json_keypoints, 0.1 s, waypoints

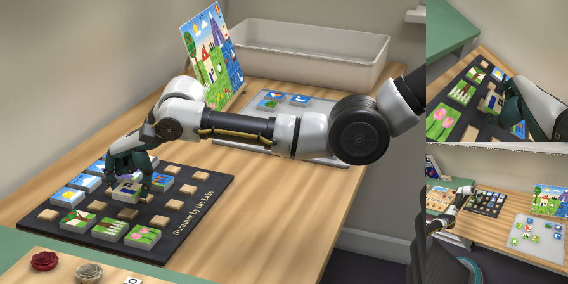R 667 -211 67, 0 -1 -100, 98 -18 0, 29, tips 14 17 124, 15 77 126, 6 45 63, -10 43 56, -22 41 52. Base. Camera 298 858 686, 17 -89 -42, -98 -20 3
{"arm": {"points": [667.1, -210.3, 186.5, 642.5, -206.9, 66.6, 690.9, -215.7, 66.5], "thumb": [14.5, 16.6, 124.3], "index": [15.2, 77.0, 125.5], "middle": [6.4, 44.7, 63.5], "ring": [-9.7, 43.1, 56.3], "little": [-21.8, 41.1, 51.6]}, "base": [0.0, 0.0, 0.000]}

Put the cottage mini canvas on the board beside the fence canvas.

{"arm": {"points": [666.4, -213.9, 186.3, 649.9, -211.7, 66.3, 682.8, -217.6, 66.4], "thumb": [16.5, 25.6, 123.3], "index": [16.0, 67.5, 124.5], "middle": [6.4, 44.8, 63.5], "ring": [-9.9, 42.5, 56.5], "little": [-21.2, 40.3, 52.3]}}
